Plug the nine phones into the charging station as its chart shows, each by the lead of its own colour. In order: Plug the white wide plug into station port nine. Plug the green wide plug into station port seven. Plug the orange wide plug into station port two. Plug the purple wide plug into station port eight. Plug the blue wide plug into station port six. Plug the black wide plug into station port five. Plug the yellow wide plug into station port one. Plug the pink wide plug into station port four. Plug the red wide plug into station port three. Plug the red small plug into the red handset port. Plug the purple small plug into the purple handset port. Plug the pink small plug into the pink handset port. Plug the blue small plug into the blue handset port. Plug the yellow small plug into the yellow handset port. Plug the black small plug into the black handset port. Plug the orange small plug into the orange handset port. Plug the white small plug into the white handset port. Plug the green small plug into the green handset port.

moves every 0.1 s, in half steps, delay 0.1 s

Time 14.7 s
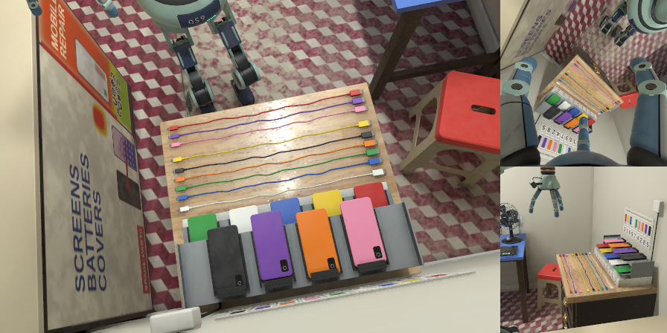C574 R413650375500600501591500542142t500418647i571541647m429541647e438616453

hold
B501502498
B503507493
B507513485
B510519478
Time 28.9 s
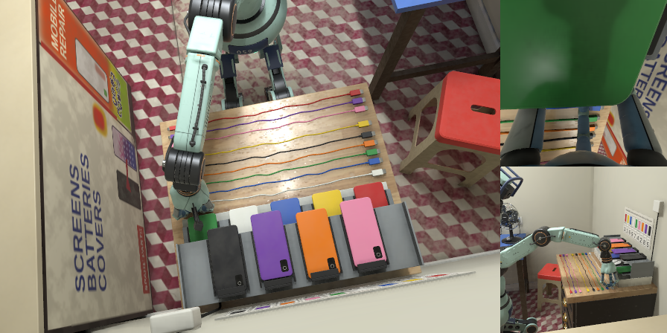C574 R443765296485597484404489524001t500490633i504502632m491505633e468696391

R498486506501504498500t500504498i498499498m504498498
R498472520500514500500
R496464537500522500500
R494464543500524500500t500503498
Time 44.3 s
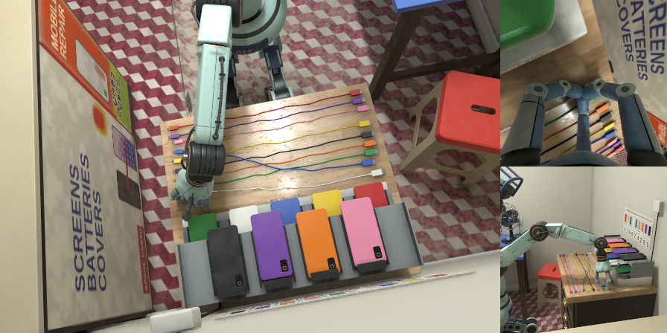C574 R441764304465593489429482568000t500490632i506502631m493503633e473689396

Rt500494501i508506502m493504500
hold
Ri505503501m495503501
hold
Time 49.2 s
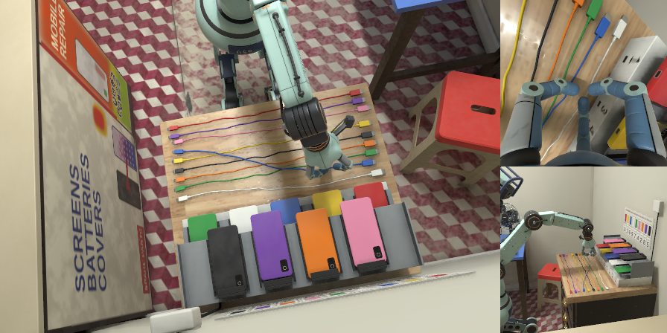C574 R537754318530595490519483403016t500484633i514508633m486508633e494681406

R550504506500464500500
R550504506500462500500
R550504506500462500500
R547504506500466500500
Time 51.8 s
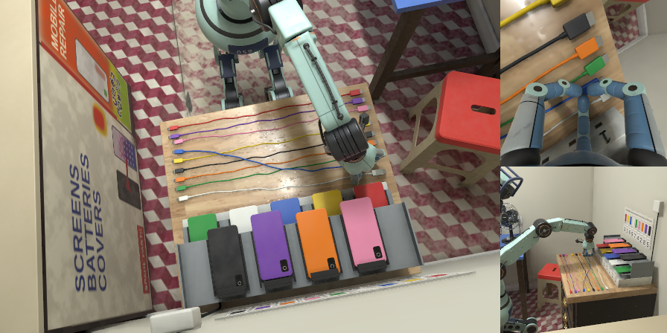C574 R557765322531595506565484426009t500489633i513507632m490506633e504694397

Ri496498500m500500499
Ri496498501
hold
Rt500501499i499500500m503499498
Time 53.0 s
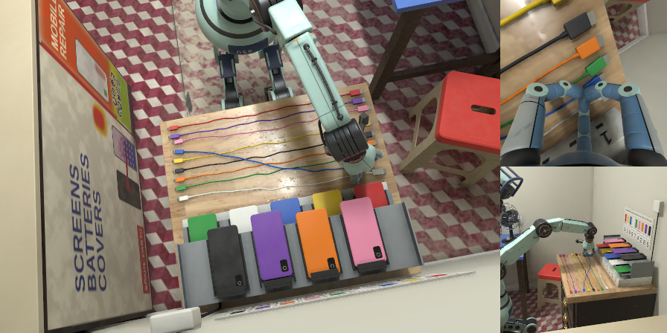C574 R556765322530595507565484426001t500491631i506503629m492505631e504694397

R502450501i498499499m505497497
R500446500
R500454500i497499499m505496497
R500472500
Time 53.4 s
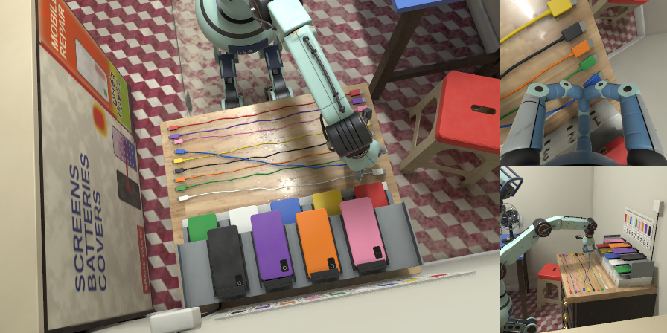C574 R557754322531595506565484426000t500492631i507504629m493505631e503693398

hold
hold
hold
hold
R495500524500504500500
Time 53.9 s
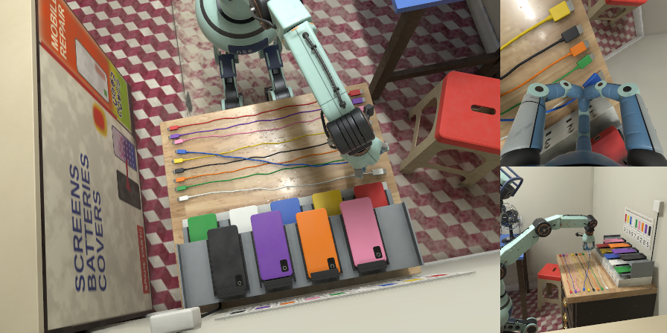C574 R557752322531595507565484426000t500491632i506503630m493505632e504693398

R494500550500508500500
R492498570501512498500t500505497i496498498m506496495
R489502578501512498500m507495495
R486506581500512500500t500506496i495497497m508495494
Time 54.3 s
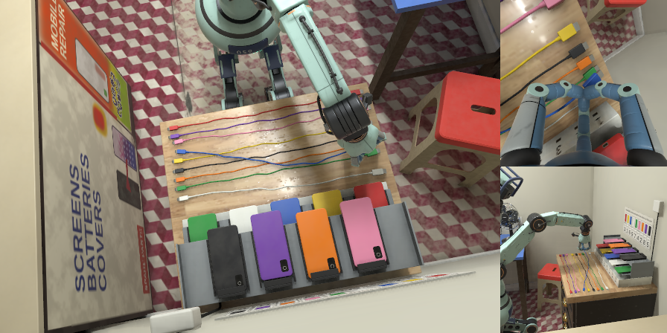C574 R555752333532595505560484421000t500492632i506503630m493505632e498678411

R489510581500512500500i494497496
R489518573500510500500m509494493
R492528563502508501500
R495538541
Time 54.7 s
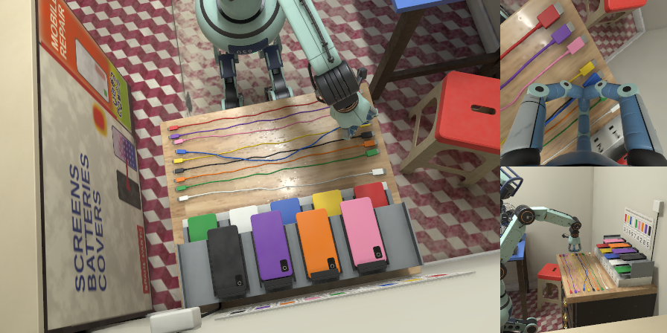C574 R553756350532595501553483417000t500492632i506503630m493505632e493669423

R498544520t500506496i495498497m507495494
R498536506t500505497i496498498m506496495
R499524502
hold
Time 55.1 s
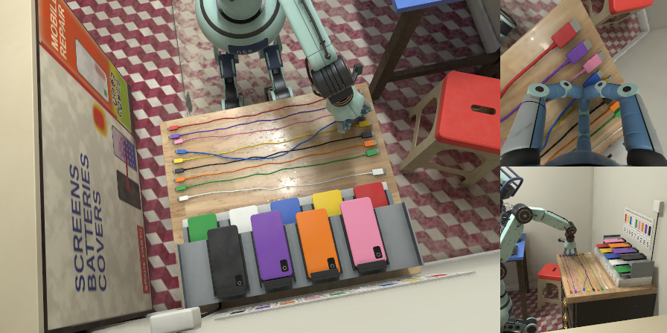C574 R552764354532595502552484416000t500492632i506503630m493505632e493669423

R500504500m506496496
hold
hold
hold
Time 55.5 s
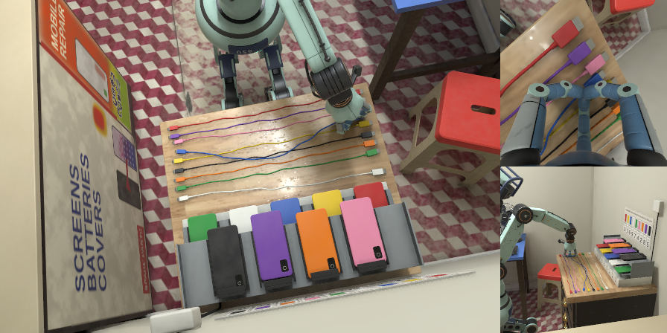C574 R552765355532595502552484416000t500492632i506503630m493505632e494669423

Rt500501498i499500499m503498497
Rt500496499i504503501m497501499
Rt500492501i508505502m492504500
Rt500492501
hold
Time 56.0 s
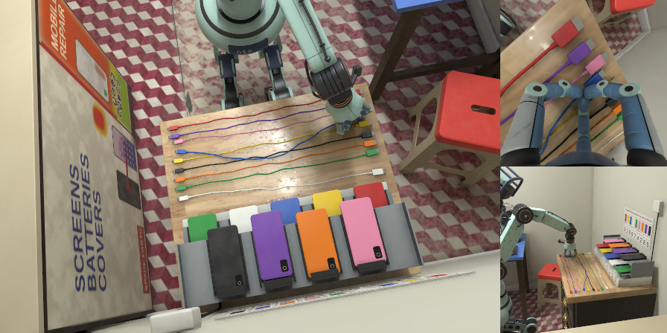C574 R552765355532595502552484416010t500486632i511506632m489506632e494669423

hold
hold
Rt500499500
hold
hold
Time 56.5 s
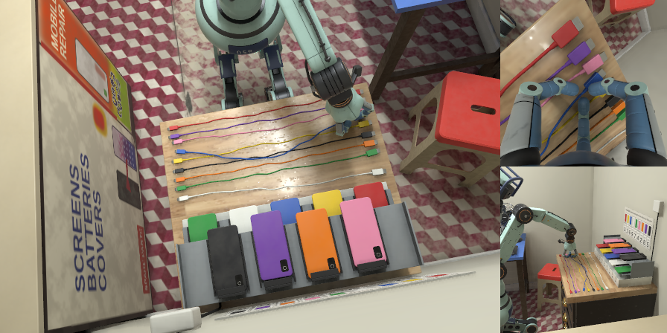C574 R552765355532595502552484416018t500483632i514508632m486508632e494669423

R501482498500502500500t500501500i499500500m500499500
R501460491500504500500
R505446472500512500500
R510444451500520500500
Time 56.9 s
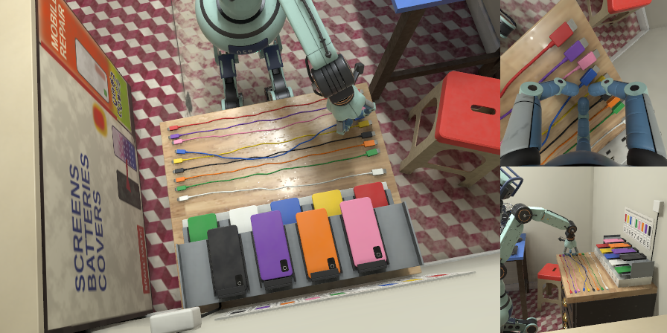C574 R553757352532595500548484414016t500484632i514508632m486508632e493668423

R514460432500524500500
R516478418500526500500
R517498414500524500500
R518510412500524500500
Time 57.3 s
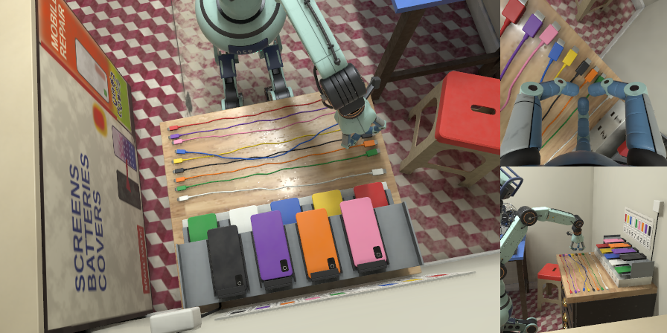C574 R556752334531595495531485406016t500484632i514508632m486508632e498676414

R519514415498524499500
R518516417498522499500
R514514429498520499500
R511510447497516500500
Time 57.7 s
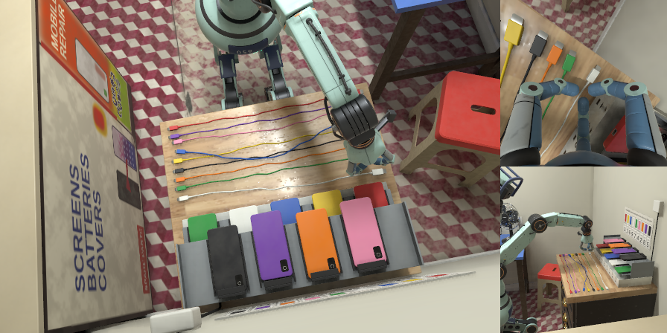C574 R559754318530595491517485402016t500484632i514508632m486508632e503686404

R505504472
hold
hold
hold
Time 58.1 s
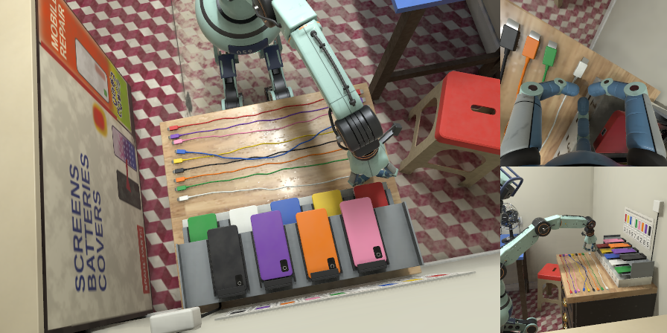C574 R560755313529595488512484402016t500484632i514508632m486508632e505692399

hold
R506518509
R508534516500502500500
R507538510
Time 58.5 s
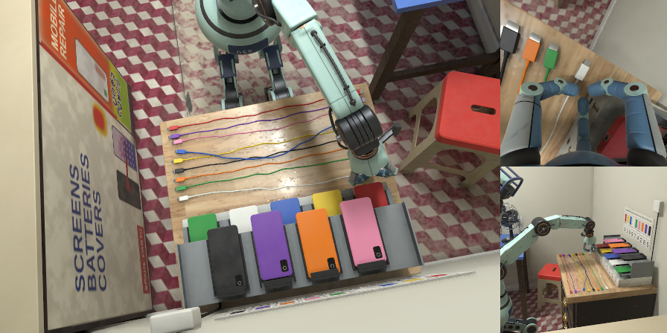C574 R561759315529595488511484402016t500484632i514508632m486508632e505691400

R503536502
R501530498
R501520498
R500510500
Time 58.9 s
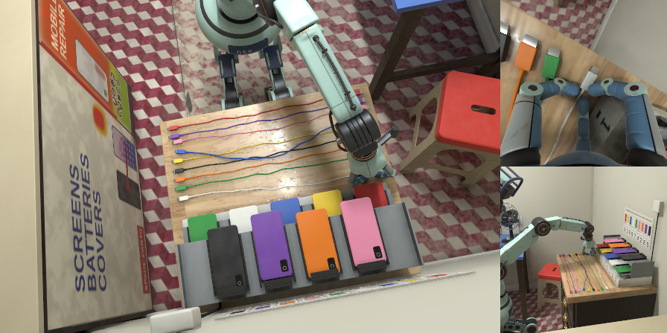C574 R562765315529595487511484402016t500484632i513508632m486508632e506692400

hold
Rt500500501i501500501m500500501
hold
Rt500504501i497498501m504498501
hold
Rt500499500m504497500
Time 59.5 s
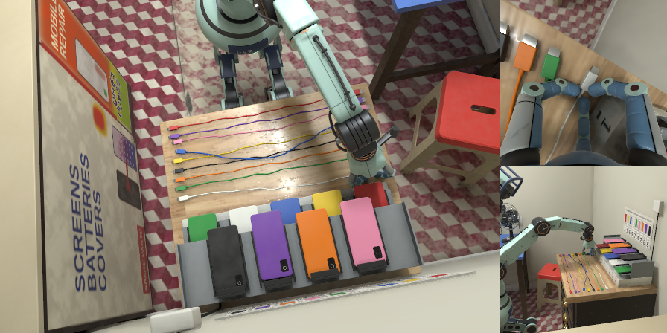C574 R562765315529595487511484402013t500486633i513508632m488507633e506691400

Ri496497500m505497499
Rm505497499
Ri496498501m505497500
Rm501500500
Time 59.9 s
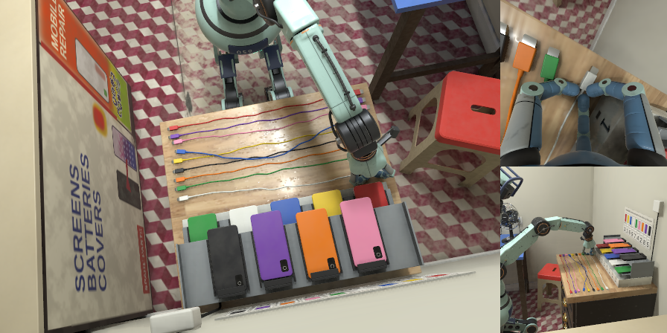C574 R562765315529595487511483402009t500484632i511506632m492504634e506691400

Ri496498501m500500499
Ri496498501
Rt500502499i498499499m504498497
Rt500505497i496498497m508495495
Rt500507496i493496495m511494492
hold
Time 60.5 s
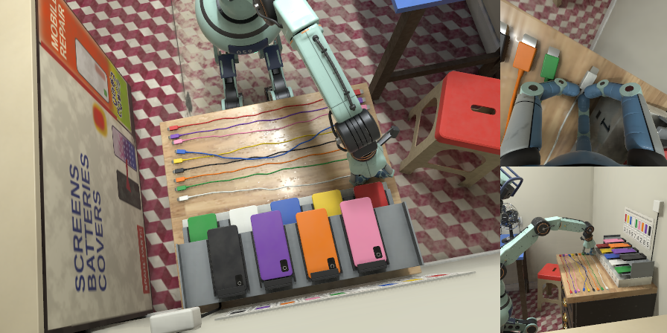C574 R562765315529595487511484402005t500486632i508504629m494504632e506692400

Rt500504498m509495494
R502504501
R500492503
R500480510500498500500t500504498i494498497
